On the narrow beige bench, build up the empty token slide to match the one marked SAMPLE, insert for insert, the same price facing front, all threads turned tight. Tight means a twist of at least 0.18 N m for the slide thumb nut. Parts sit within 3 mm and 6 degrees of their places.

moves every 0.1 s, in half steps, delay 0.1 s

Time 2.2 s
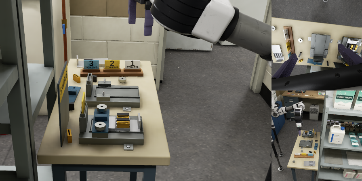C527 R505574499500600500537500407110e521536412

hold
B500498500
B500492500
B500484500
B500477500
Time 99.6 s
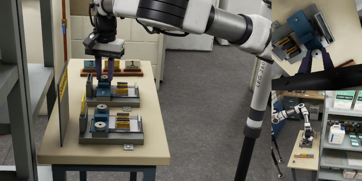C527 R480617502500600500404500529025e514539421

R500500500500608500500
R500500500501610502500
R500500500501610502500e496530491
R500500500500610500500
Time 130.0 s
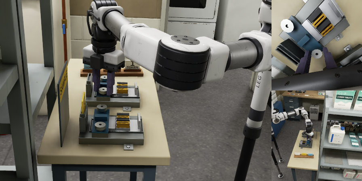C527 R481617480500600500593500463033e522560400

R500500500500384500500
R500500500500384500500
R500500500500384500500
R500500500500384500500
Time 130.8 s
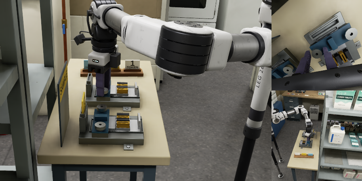C527 R481617480500600499520501598033e523554401

R500500500500384500500
R500500500501384502500
R500500500501384502500
R500500500502384499500
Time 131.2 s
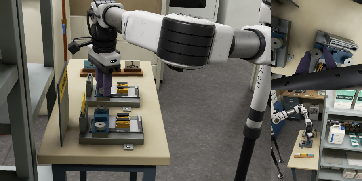C527 R481617480499600499438500578033e523550401

R500500500502392499486
R500498500500430500500
hold
R500500500500496500500
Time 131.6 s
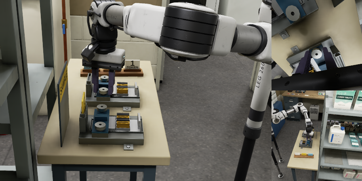C527 R481617480499600500401499517033e524545402

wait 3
R500500500500500500492
hold
hold
R500500500500548500500e496518497
R500502500500598500500
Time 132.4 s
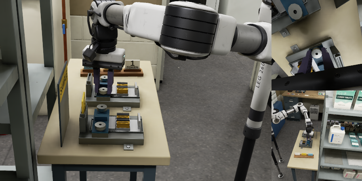C527 R481617480499600500401499515025e524545402

R500502500500616500500
R500502500500616500500
R500502500498616501500
R500502500498610501500
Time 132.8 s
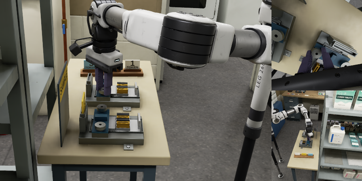C527 R481617480499600500441500581025e524550401

R500502500500584500500
R500502500500556500500
R500502500500542500500e499512498
R500502500500538500500
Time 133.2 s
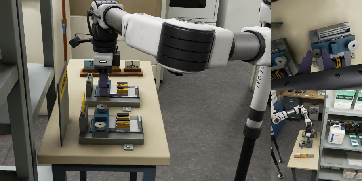C527 R481617480499600500501500600025e523553400

R500502500500538500500
R500502500500544500500
R500502500500570500500
R500502500500598500500
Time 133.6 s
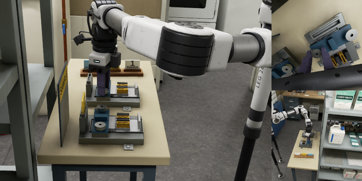C527 R481617480499600500531500595025e523554400

R500502500498614501500
R500502500498616501500e497518499
R500502500500616500500
R500502500500616500500
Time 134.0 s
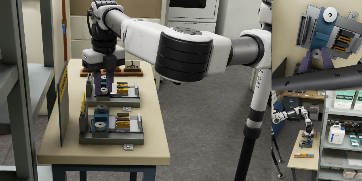C527 R481617480499600500590501544025e523557400

R500502500500616500500
R500502500500618500500
R500502500498618501500
R500502500498616501500e499516498
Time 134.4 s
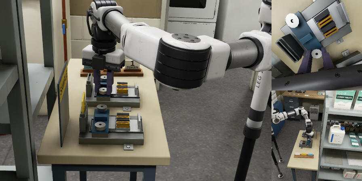C527 R481617480500600500591500459025e523560400

R500502500500616500500
R500502500500616500500
R500502500500616500500
R500502500500616500500
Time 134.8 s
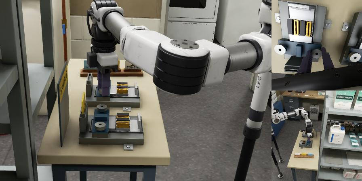C527 R481617480499600500528500404025e522563400

R500502500500616500500
R500502500500610500510
R500502500500570500508
R500502500500518500500
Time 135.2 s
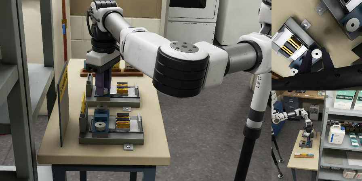C527 R481617480500600500446500416025e522564400

R500502500500456500500e500502500
R500500500500408500500
R500498500500386500500
R500498500500384500500
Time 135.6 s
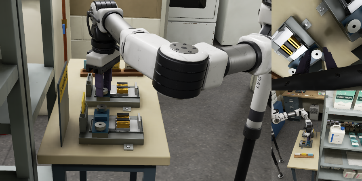C527 R481618480500600500467500406033e522564400

R500500500500384500500e500496500
R500502500500384500500
R501500502500384500500
R500500500502384499500
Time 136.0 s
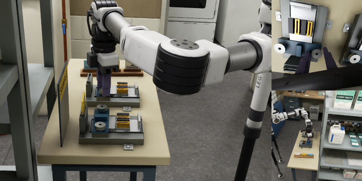C527 R481618480499600499551500414033e522562400

R500500500502384499500
R500500500500382500500
R500500500500384500500
R500500500500384500500
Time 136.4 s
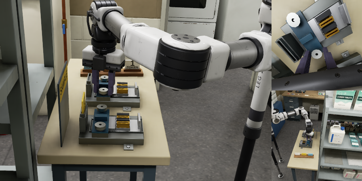C527 R481618480500600499599500484033e522559400

R500500500500384500500e503492496
R500500500500384500500
R500500500500384500500
R500500500500384500500
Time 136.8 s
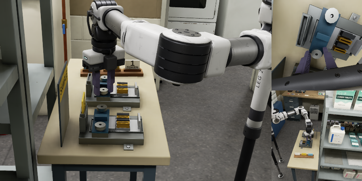C527 R481618480500600499576501565033e523557400

R500500500501384502500
R500500500501384502500
R500500500502384499500
R500498500502384499500
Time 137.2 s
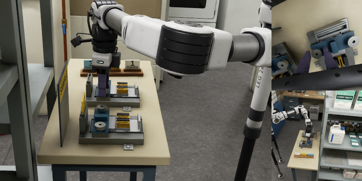C527 R481618480499600499499501600033e523553401

R500498500500384500500e503484501
R500500500500384500500
R500502500500384500500
R500500500500390500486
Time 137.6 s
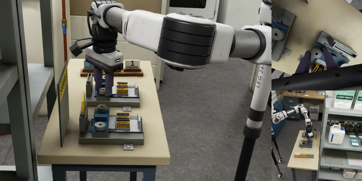C527 R481617480499600500423500563033e524550401

R500498500500430500500
R500500500
R500502500502496499500
hold
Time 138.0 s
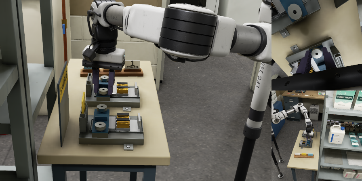C527 R481617480499600499401499516026e524546402

hold
R500500500500500500492
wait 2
R500502500498546501500
R500502500498592501500
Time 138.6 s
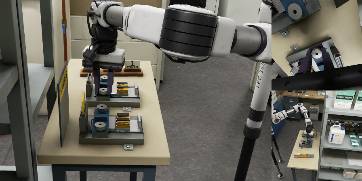C527 R481617480499600500402499519025e524546402

R500502500500610500500e495528498
R500502500500612500500
R500502500500612500500
R500502500500610500500
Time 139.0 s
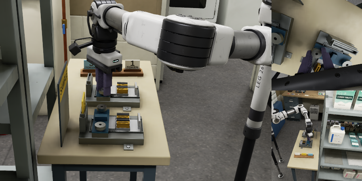C527 R481617480499600500446500584025e523551401

R500502500500610500500
R500502500500612500500
R500502500498612501500
R500502500498612501500e498520496
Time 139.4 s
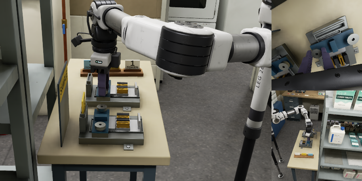C527 R481617480500600500526500597025e523554400

R500502500500610500500
R500502500500610500500
R500502500500610500500
R500502500500610500500
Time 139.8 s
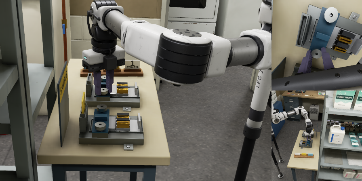C527 R481618480499600500589501546025e523558400

R500502500500610500500
R500502500500610500500
R500502500500610500500
R501502502500612500500e499516498
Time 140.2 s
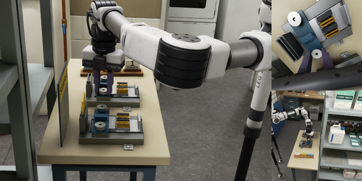C527 R481618480500600500594500466025e523560400

R501502502498612501500
R500502500500610500500
R500502500500610500500
R500502500500610500500
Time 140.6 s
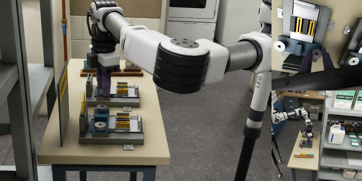C527 R481618480500600500539500408025e522562400

R500502500500610500500
R500502500500606500500e498516501
R500500500500458500500
hold
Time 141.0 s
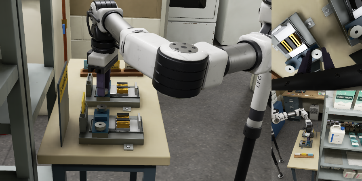C527 R481618480500600500471499404026e522564400

hold
hold
hold
R500500500500518500500
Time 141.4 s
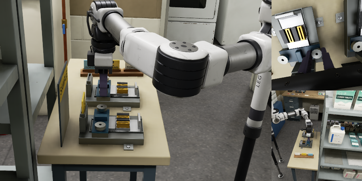C527 R481618480500600499507499400025e522564400

R500500500500534500500
R500500500500538500500
R500500500500534500500
R500500500500522500500
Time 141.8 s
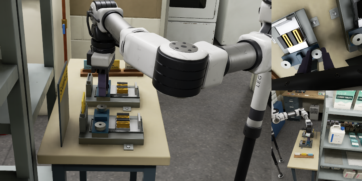C527 R481618480500600499486499401026e522564400

R500500500500510500500
hold
hold
R500500500500502500510
hold
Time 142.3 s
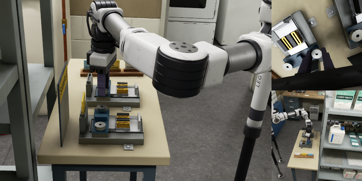C527 R481618480500600499480499402026e522564400

hold
hold
hold
hold
R500484500
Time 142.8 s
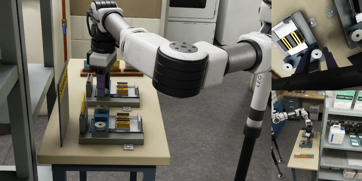C527 R481618480500600499479499402036e522564400

R500468504
R501454526500496500500
R502450552500490500500
R502456581500486500500
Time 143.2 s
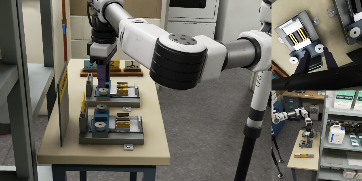C527 R481610484500600500481500402036e521561402

R505468599500484500482
R505478610500482500500
R504486613500482500500
R505494615502482499500
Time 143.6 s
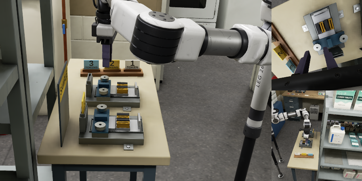C527 R482604505500600499494499400036e511555418

R505500615502482499500
R505510610500482500500
R505518601500484500500
R503528573501488502500
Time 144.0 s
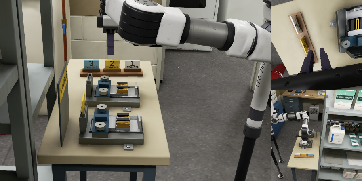C527 R483604530500600499507499400018e504553440

R502534543501492502500
R500530520
R501522506
R500512500
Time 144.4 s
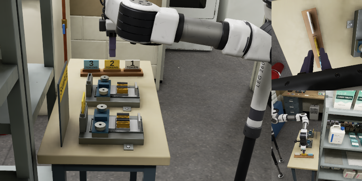C527 R483611538500600499512499401018e503556451

hold
hold
hold
R499506498
R499514498502500499500
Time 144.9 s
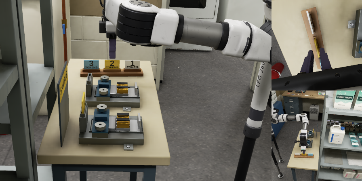C527 R483612538500600500512500401018e502557450

R499524498
R500530500
R500526500
R502520499500502500500
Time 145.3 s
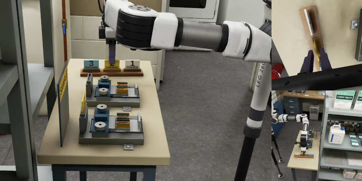C527 R483617538500600500512500401018e502559450

hold
hold
hold
R498500501500500500482
hold
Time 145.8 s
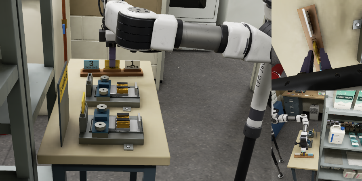C527 R483619538500600500511500401018e502560450

hold
hold
hold
hold
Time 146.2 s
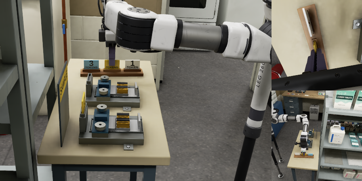C527 R483619538500600500511500401003e502560450

hold
hold
R500482500
R500464496500496500500
R493446475500476500500
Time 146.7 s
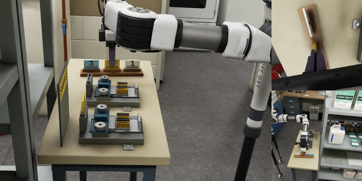C527 R483617538500600500511500401003e502560450

R485438450500454500500
R475440419500428500500
R469448395499406498500
R466460386499396498500
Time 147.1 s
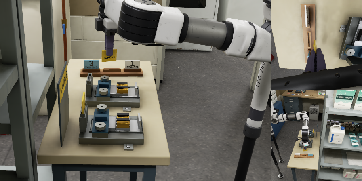C527 R480605528499600501543501410003e504552440

R466470386500396500500
R469480391500402500500
R470488399499410498500
R477502422497428499500
